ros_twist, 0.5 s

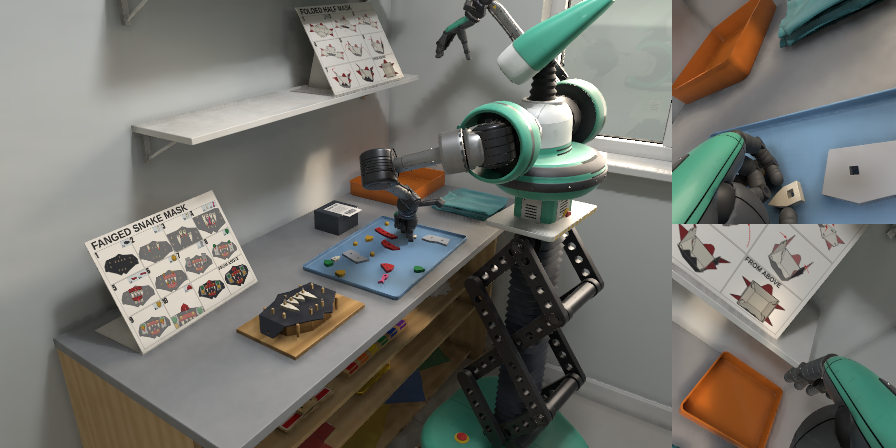R 508 -334 570, 0 0 -100, 99 10 0, 96, tips 15 -12 123, 21 106 124, 4 106 125, -13 107 122, -28 104 102. L 427 -10 -1, 0 -1 -100, -65 76 -1, 13, tips 17 -27 106, 18 -66 107, 7 -44 74, -10 -41 66, -21 -40 59. Base. Camera -637 1414 827, 65 -65 -40, -71 -70 -2

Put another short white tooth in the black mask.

right_twist: {linear: {x: 0.000, y: 0.000, z: 0.000}, angular: {x: 0.00, y: 0.00, z: 0.00}}
right_gripper: {position: 0.096}
right_thumb: {thumb_x: 0.000, thumb_y: 0.000, thumb_z: 0.000}
right_index: {index_x: 0.000, index_y: 0.000, index_z: 0.000}
right_middle: {middle_x: 0.000, middle_y: 0.000, middle_z: 0.000}
right_ring: {ring_x: 0.000, ring_y: 0.000, ring_z: 0.000}
right_little: {little_x: 0.000, little_y: 0.000, little_z: 0.000}
left_twist: {linear: {x: -0.002, y: -0.002, z: 0.003}, angular: {x: 0.00, y: 0.00, z: 0.00}}
left_gripper: {position: 0.004}
left_thumb: {thumb_x: 0.000, thumb_y: -0.007, thumb_z: 0.002}
left_index: {index_x: 0.000, index_y: 0.010, index_z: 0.002}
left_middle: {middle_x: 0.000, middle_y: 0.000, middle_z: 0.000}
left_ring: {ring_x: 0.000, ring_y: 0.000, ring_z: 0.000}
left_little: {little_x: 0.000, little_y: 0.000, little_z: 0.000}
cmd_vel: {linear: {x: 0.000, y: 0.000}, angular: {z: 0.000}}
